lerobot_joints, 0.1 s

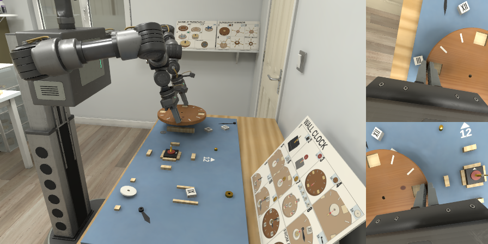R joints 101 -12 -113 96 -71 -11 19, 492 56 111, 35 -1 -94, -2 -100 0, 7. L joints 99 47 -112 124 -68 -23 -17, 497 298 111, 35 -1 -94, -2 -100 0, 7. Torso joints 754. Camera 655 -991 566, -12 91 -40, 99 13 0
{"right_j1.pos": 101.2, "right_j2.pos": -12.3, "right_j3.pos": -112.6, "right_j4.pos": 96.0, "right_j5.pos": -70.8, "right_j6.pos": -10.7, "right_j7.pos": 19.4, "right_grip.pos": 6, "left_j1.pos": 98.6, "left_j2.pos": 46.8, "left_j3.pos": -111.9, "left_j4.pos": 124.2, "left_j5.pos": -68.0, "left_j6.pos": -23.1, "left_j7.pos": -16.7, "left_grip.pos": 6, "t1.pos": 754.5}

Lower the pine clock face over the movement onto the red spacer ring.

{"right_j1.pos": 102.8, "right_j2.pos": -6.3, "right_j3.pos": -112.8, "right_j4.pos": 104.0, "right_j5.pos": -70.7, "right_j6.pos": -12.1, "right_j7.pos": 20.8, "right_grip.pos": 0, "left_j1.pos": 99.5, "left_j2.pos": 39.5, "left_j3.pos": -111.1, "left_j4.pos": 125.5, "left_j5.pos": -70.9, "left_j6.pos": -22.6, "left_j7.pos": -7.6, "left_grip.pos": 0, "t1.pos": 753.6}
